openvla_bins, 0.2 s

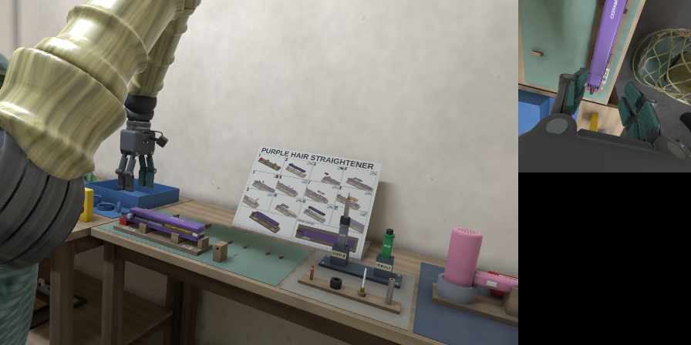R -343 30 983, -10 98 16, -45 10 -89, 61. Base. Camera 368, 10 -98 -16

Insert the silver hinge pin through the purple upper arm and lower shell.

done
